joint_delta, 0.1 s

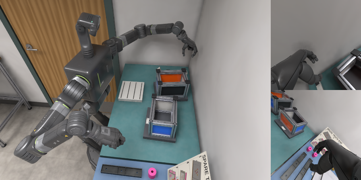R joints 145 104 -109 124 100 -87 1, 301 -398 1173, 0 0 -100, 91 42 0, 43, tips 15 18 124, 24 75 126, 6 76 125, -10 40 66, -22 39 59. L joints 89 69 -72 84 78 -70 24, 541 457 1143, 2 -9 -100, -99 -14 -1, 47, tips 15 -16 124, 24 -78 125, 6 -78 125, -10 -40 66, -21 -39 60. Torso joints 366. Base. Camera 548 -735 1904, -25 67 -70, 95 32 -3

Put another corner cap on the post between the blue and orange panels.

R500499501500501499501500t500500500i500500500m500500500r500500500l500500499 L477539483454513547439500t500500500i500500500m500500500r500500500l500500500 B500500500
